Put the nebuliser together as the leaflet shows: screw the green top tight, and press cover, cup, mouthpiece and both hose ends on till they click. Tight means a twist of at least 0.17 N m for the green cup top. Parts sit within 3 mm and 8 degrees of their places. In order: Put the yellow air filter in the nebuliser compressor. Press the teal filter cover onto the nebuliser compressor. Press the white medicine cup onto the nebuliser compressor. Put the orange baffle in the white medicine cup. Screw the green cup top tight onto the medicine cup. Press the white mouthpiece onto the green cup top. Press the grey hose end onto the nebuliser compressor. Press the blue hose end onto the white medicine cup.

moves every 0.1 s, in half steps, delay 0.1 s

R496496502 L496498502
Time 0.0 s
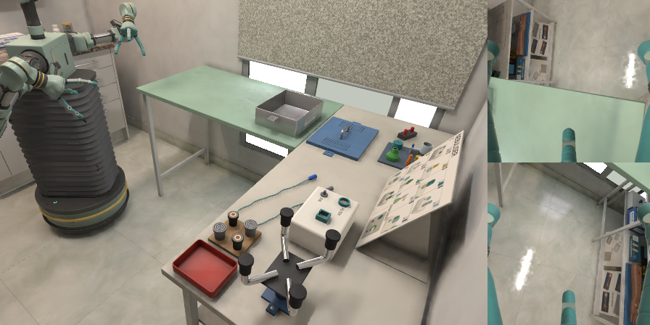C535 R339634544555562556573495432142t500418647i571541647m429541647e262651508 L349619675516567428404528505142t500582647i571459647m429459647e311620768

R496492502 L496492502
R496478502e502480499 L496480502e502482499
R499460503e502462499 L499460503e502466499
R499442503e502444499 L499442503e501448497
R497432503e504434498 L499432503e503440497
R496434502e502436499 L496434502e501440497
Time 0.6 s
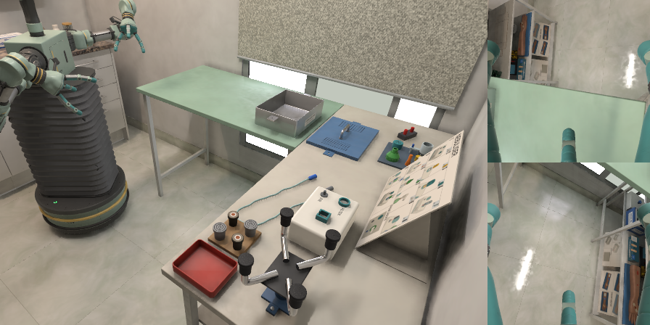C535 R340628544555562556573495432142t500418647i571541647m429541647e262644508 L349612676516567428404528505142t500582647i571459647m429459647e312612768

R496436502e502438499 L496438502e502440499
R498446501e500446500 L496446502e500446500
R498458501e499458503 L498460501e499458503
Re499476503
hold
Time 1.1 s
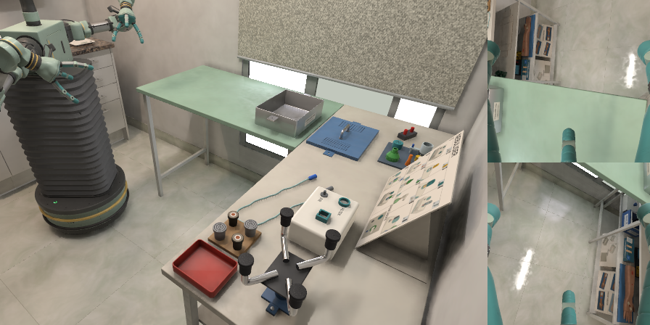C535 R339616544555562556573496432142t500418647i571541647m429541647e262633508 L349601675516567428404528505142t500582647i571459647m429459647e311602768

R497498503 L497498503
hold
hold
hold
B501499499
B505497496
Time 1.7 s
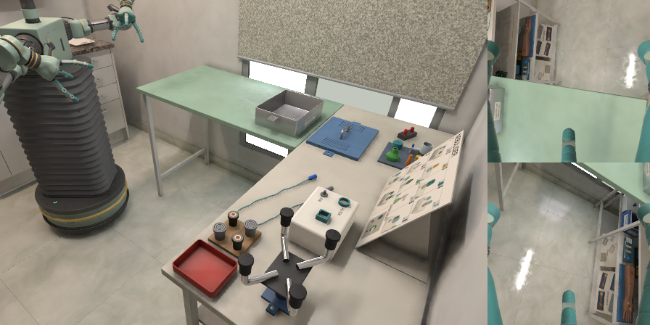C535 R339616544555562556573496432142t500418647i571541647m429541647e262633508 L349600675516567428404528505142t500582647i571459647m429459647e312602768

B511492492
B518487487
B525482481
B532477476
B537473472
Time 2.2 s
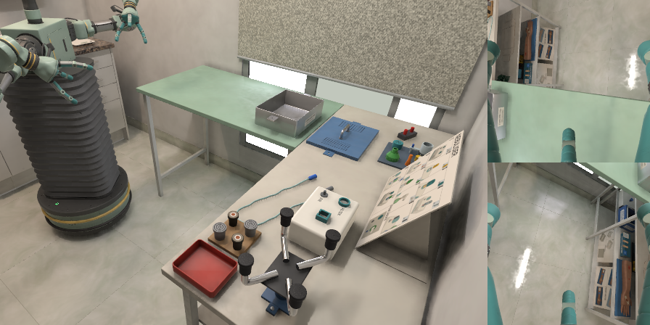C535 R343616534558562553570495429142t500418647i571541647m429541647e265633500 L359600665512567427405528510142t500582647i571459647m429459647e330602757

B542470469
B546466465
B549463462
B552461460
B555459458
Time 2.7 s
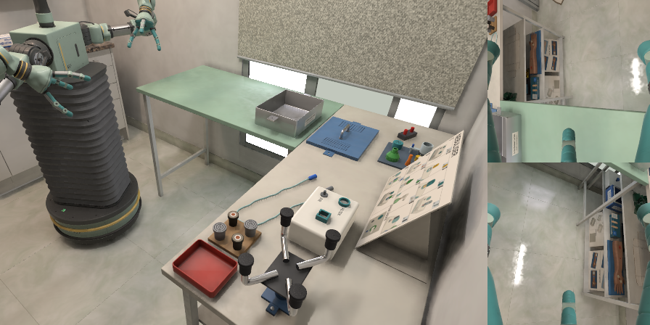C535 R353616505564562545560495420142t500418647i571541647m429541647e271633480 L385601633503567426407528522142t500582647i571459647m429459647e369602726

B557457457
B558456456
B558457456
B556458457
B555459459
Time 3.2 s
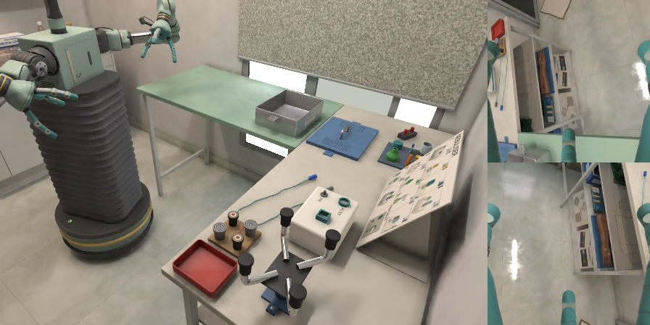C535 R359616467571562534547495412142t500418647i571541647m429541647e274633456 L411600588491567426411529537142t500582647i571459647m429459647e411602682

B553460460
B549463462
B545466464
B541471469
B536475474
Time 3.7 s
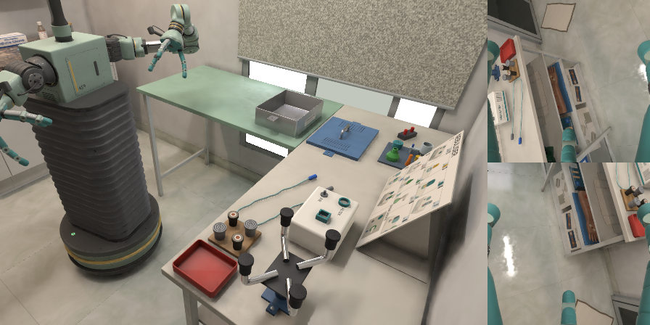C535 R360616429575562523533496406142t500418647i571541647m429541647e274633434 L430601541480567429418528550142t500582647i571459647m429459647e440602641

B529478478
B523482482
B517487486
B511493492
B505498497
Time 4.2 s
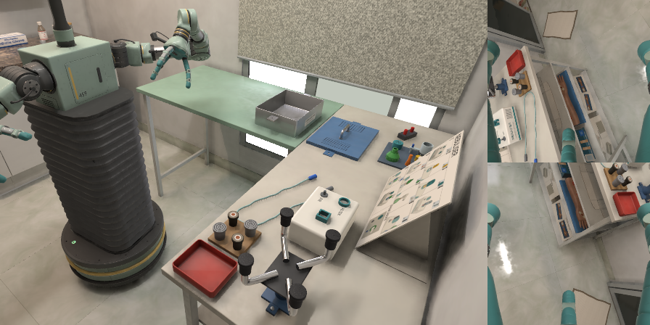C535 R357617414576562519527496404142t500418647i571541647m429541647e273633425 L434600522476567430421528555142t500582647i571459647m429459647e451602621

B504501497
B509504494
B516507490
B522510486
B528512481
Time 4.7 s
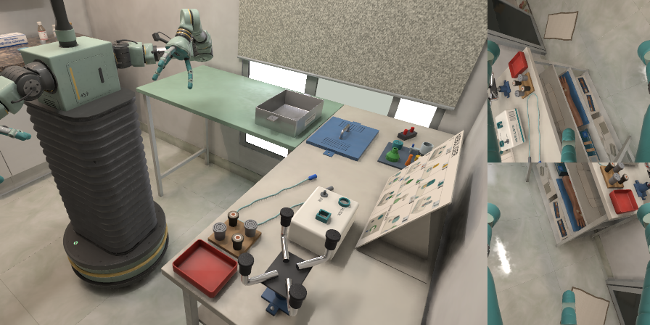C535 R359616414577562517525495403142t500418647i571541647m429541647e276633426 L438600519474567430423529556142t500582647i571459647m429459647e460602616

B534515477
B539517474
B544518471
B548520468
B552522466
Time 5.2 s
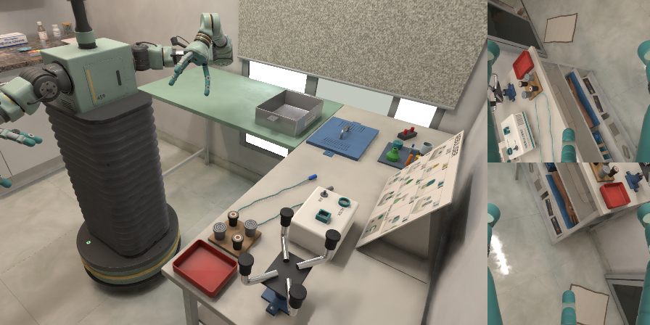C535 R368616409578562509516495401142t500418647i571541647m429541647e287633429 L457600507467567433428528564142t500582647i571459647m429459647e489602600

B555523464
B559523462
R494496504 B559524461
B559524460
B560524460
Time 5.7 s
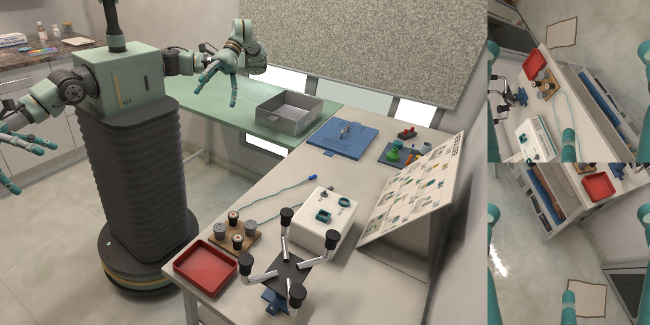C535 R380616401579562498502495400142t500418647i571541647m429541647e302633432 L481600485459567438438528573142t500582647i571459647m429459647e527602572

B560524460
B559524461
B558524462
B555523464
B551521466
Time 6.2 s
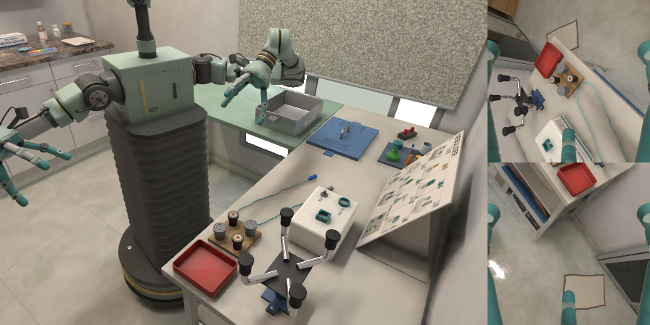C535 R391616390578562487487496401142t500418647i571541647m429541647e318633433 L504601458450567445449528581142t500582647i571459647m429459647e561602539

B548519468
B544518471
B539517474
B533514478
B528512481
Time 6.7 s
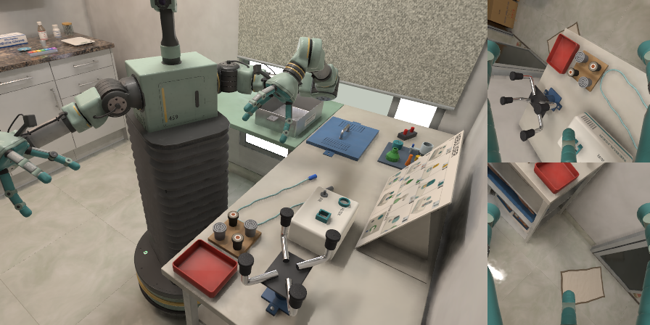C535 R398616380575562478475496403142t500418647i571541647m429541647e330633432 L519601435444567452459528587142t500582647i571459647m429459647e582602512

B522509485
B515507489
B509504494
hold
hold
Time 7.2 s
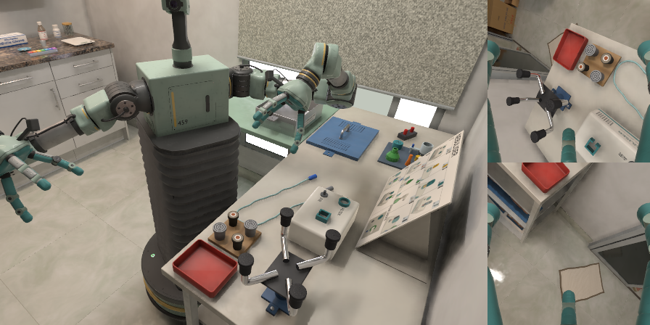C535 R400616377575562475472496404142t500418647i571541647m429541647e333633431 L522600428442567454462528588142t500582647i571459647m429459647e588602503

hold
hold
hold
hold
hold
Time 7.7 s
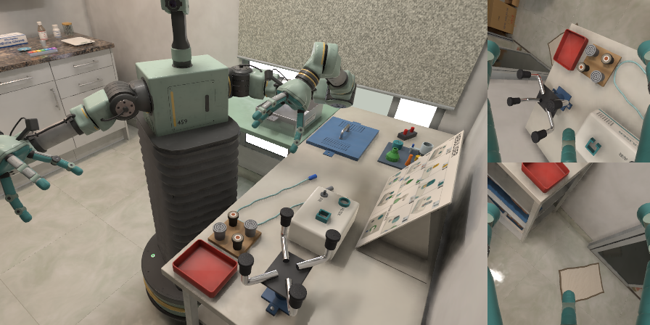C535 R400616377575562475472496404142t500418647i571541647m429541647e333633431 L522600428442567454462528588142t500582647i571459647m429459647e588602503

hold
hold
E510504
E532514
E563528
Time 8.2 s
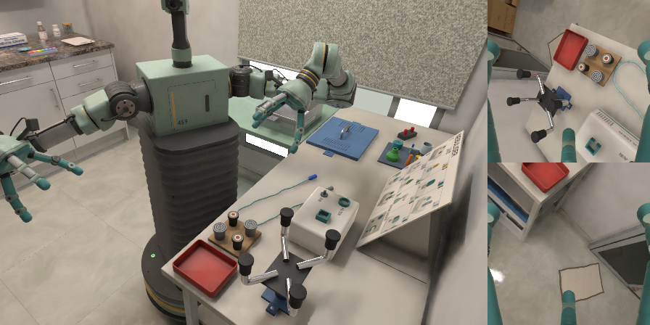C535 R400616377575562475472496404142t500418647i571541647m429541647e333633431 L522600428442567454462528588142t500582647i571459647m429459647e588602503

E596543
E624555
E643563
E651567
E649566
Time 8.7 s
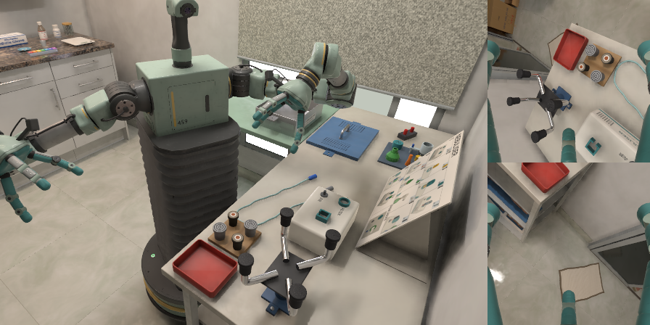C535 R400616377575562475472496404142t500418647i571541647m429541647e333633431 L522600428442567454462528588142t500582647i571459647m429459647e588602503

E636560
E612549
E580535
E546520
hold
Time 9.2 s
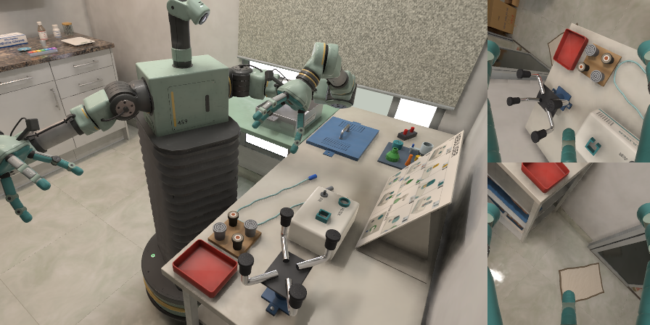C535 R400616377575562475472496404142t500418647i571541647m429541647e333633431 L522600428442567454462528588142t500582647i571459647m429459647e588602503

hold
hold
hold
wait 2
B501502501
B504512505
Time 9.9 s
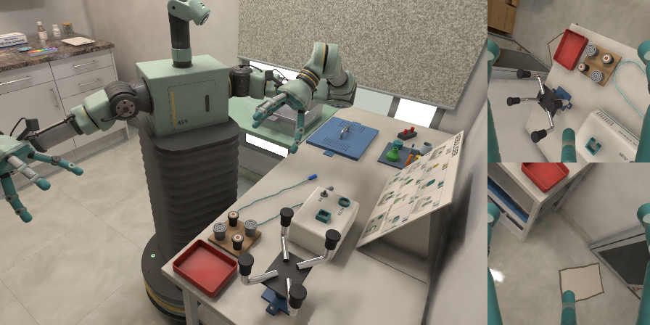C535 R400616377575562475472496404142t500418647i571541647m429541647e334633431 L522600428442567454462528588142t500582647i571459647m429459647e588602503

B508526510
B511537514
B512540516
B510533513
B506519507
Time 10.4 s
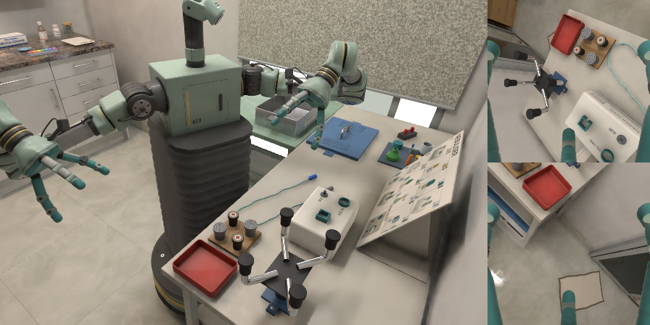C535 R424616380575562479477495403142t500418647i571541647m429541647e355633430 L544601436444567451458528586142t500582647i571459647m429459647e606602514

hold
hold
hold
hold
hold
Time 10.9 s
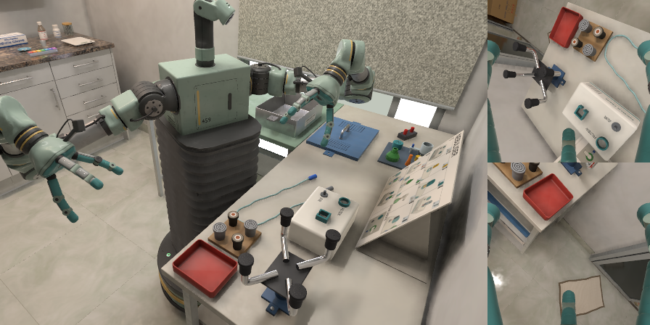C535 R424617379576561479477496403142t500418647i571541647m429541647e356633430 L543600436445568451458528586142t500582647i571459647m429459647e607602514

hold
L503498504
hold
hold
hold
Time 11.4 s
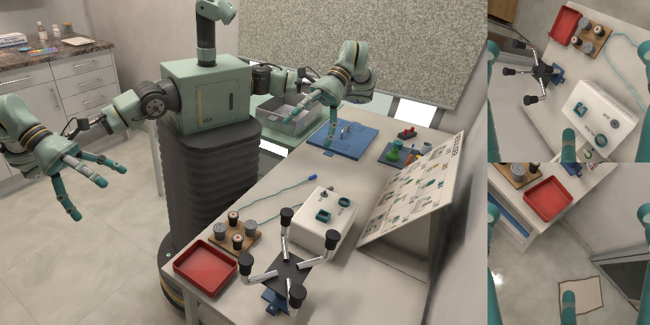C535 R426616380576562479477496403142t500418647i571541647m429541647e356633430 L545600436445567451458528586142t500582647i571459647m429459647e607602514

hold
hold
hold
L506500501502496500500
L518502499504488501500
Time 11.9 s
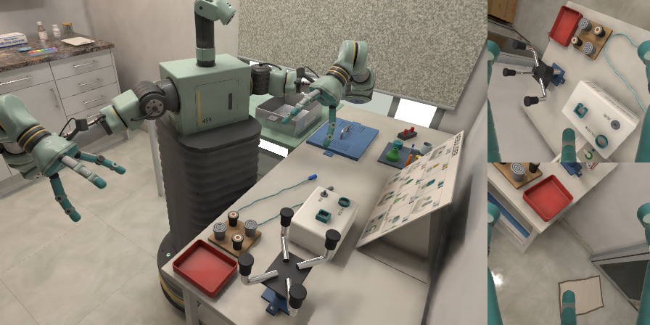C535 R425616380576562479477495403142t500418647i571541647m429541647e356633430 L545601436445567451457528586142t500582647i571459647m429459647e607602514

L539508492511474502500
L565512489515460505500
L591518486522446506500e506480533
L616522488524432510500e510480549
L639528493527418511500e509476555
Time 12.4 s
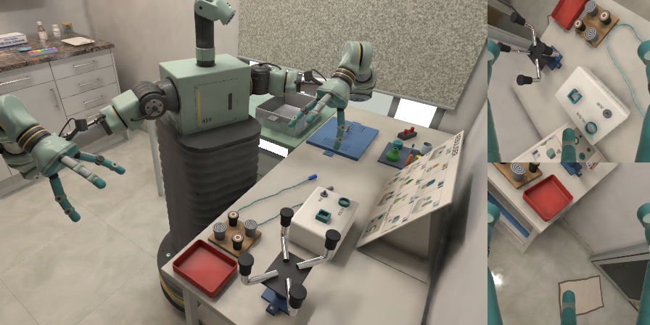C535 R425616380576562479477496403142t500418647i571541647m429541647e356633430 L557603433456571445437518575142t500582647i571459647m429459647e608599520

L662530503527404515500e508478564
L685532517526394517500e507480568
L703534536522384518500e505478577
L717536558518376521500e503484579
L724536583514370522500e500486584
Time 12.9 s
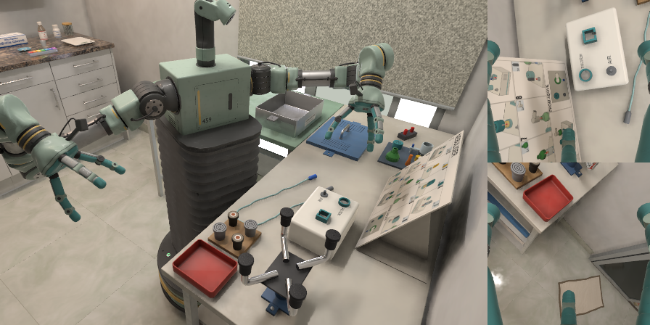C535 R425616380576562479477496403142t500418647i571541647m429541647e356633430 L594611435489579439401499516142t500582647i571459647m429459647e610595535

L727536607508368521500e496488586
L721538630502368520500e493492589
L708538649497370517500e490500587
L691540663495374515500e489504580
L670540671492380512500e486508576
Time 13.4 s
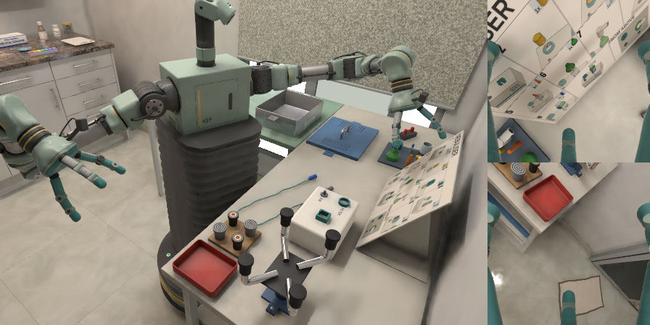C535 R425616380576562479477496403142t500418647i571541647m429541647e356633430 L641619459530583452431484430142t500582647i571459647m429459647e609594554

L648540673489388508500e487510568
L624538667489398504500e486512562
L601534656488410502500e488514551
L580532637490424502500e488514543
L559526615492438500500e490510532
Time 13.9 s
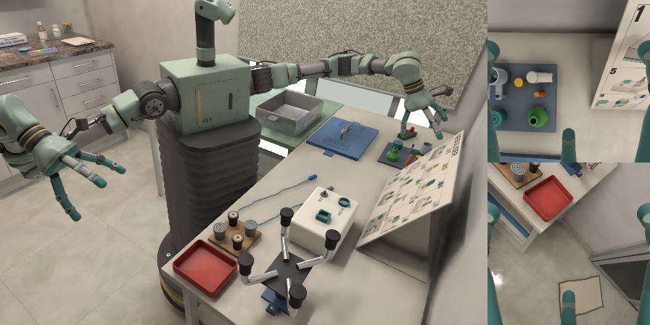C535 R426616380576562479477495403142t500418647i571541647m429541647e356633430 L670627494552583478499475403142t500582647i571459647m429459647e606597567

L540520588494454499500
L524512559496470499500
L510506533
hold
hold
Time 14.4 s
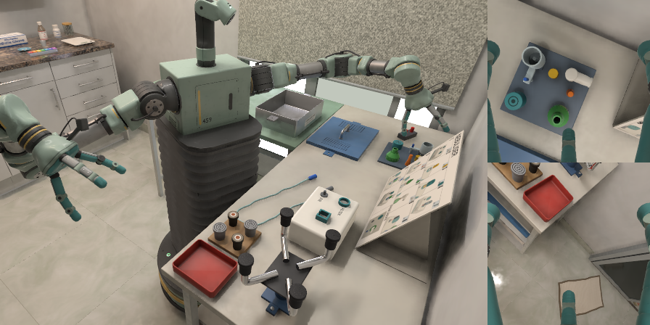C535 R426616380576562479477495403142t500418647i571541647m429541647e356633430 L678631509556582489524471407142t500582647i571459647m429459647e604598571

hold
hold
hold
L498496500
L496494501
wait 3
L498496502t500497500i498501500m502501500
Lt500489500i490506500m510506500
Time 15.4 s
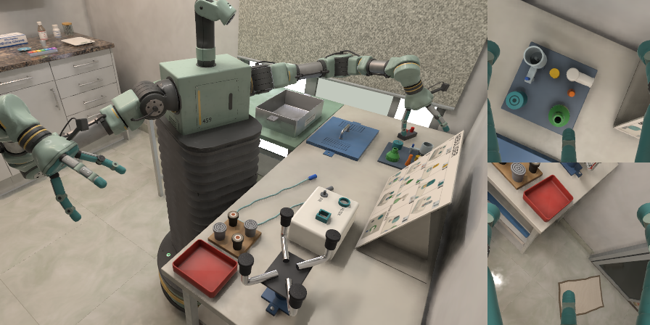C535 R426616380576562479477495403142t500418647i571541647m429541647e356633430 L678631509556582489524471407142t500581647i570459647m430459647e604598571

Lt500488500i490506500m510506500
Lt500490500i491505500m509505500
Lt500493500i491505500m509505500
Lt500495500i490506500m510506500
Lt500495500i491505500m509505500
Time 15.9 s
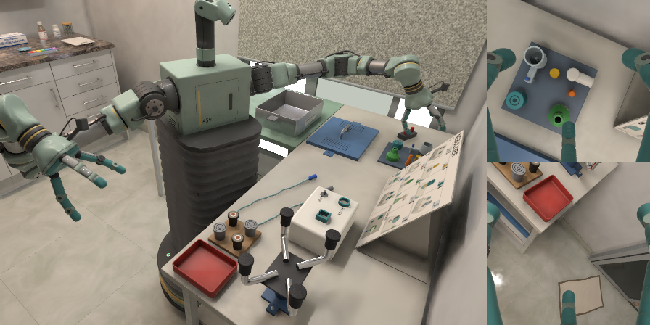C535 R426616380576562479477495403142t500418647i571541647m429541647e356633430 L678631509556582489524471407111t500565647i554469647m446469647e604598571

Lt500494500i491505500m509505500
Lt500493500i490506500m510506500
Lt500492500i490506500m510506500
Lt500492500i490506500m510506500
Lt500492500i490506500m510506500
